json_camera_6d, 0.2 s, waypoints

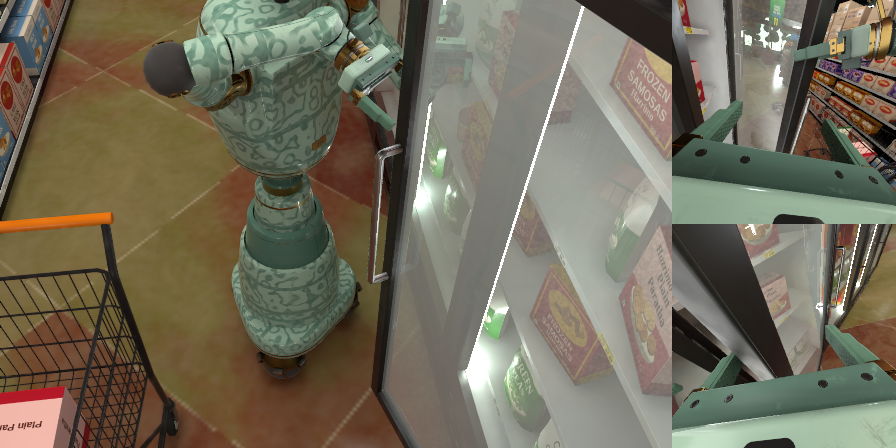R 129 -212 1120, 72 68 -12, -63 57 -53, 110. L 213 -307 1303, -18 77 -62, -98 -10 15, 110. Camera 2081, 1 -68 -73
{"right": {"position": [0.129, -0.212, 1.120], "rotation": [0.298, -0.458, -0.838, -0.627, 0.567, -0.533], "gripper": 0.110}, "left": {"position": [0.213, -0.307, 1.303], "rotation": [-0.052, -0.635, -0.770, -0.983, -0.104, 0.152], "gripper": 0.110}}

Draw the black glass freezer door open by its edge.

{"right": {"position": [0.087, -0.198, 1.107], "rotation": [0.298, -0.449, -0.842, -0.636, 0.565, -0.526], "gripper": 0.110}, "left": {"position": [0.212, -0.306, 1.303], "rotation": [-0.053, -0.635, -0.771, -0.983, -0.102, 0.152], "gripper": 0.110}}
